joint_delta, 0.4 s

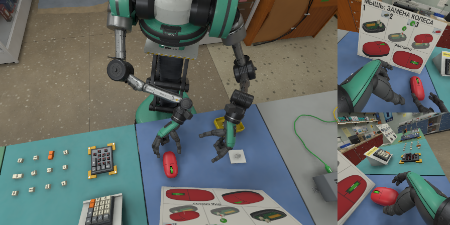R joints 57 1 -80 79 -7 -99 160, 562 70 890, 73 26 -64, 32 -95 -2, 74, tips 17 2 125, 24 91 126, 6 91 125, -10 42 57, -22 42 53. L joints 19 34 -4 116 37 -75 74, 545 221 976, 28 -66 -69, -80 -56 21, 61, tips 14 5 125, 15 -98 125, 6 -44 74, -9 -40 66, -21 -39 59. Torso joints 278. Base. Camera 794 80 1670, -48 -4 -88, -15 99 3

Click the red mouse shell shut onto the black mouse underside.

R501603526715507431439518t498491500i499509500m501509500r500498508l501498506 L499503504503505497499499t500500500i500500500m500500500r500500499l500500499 B500500500
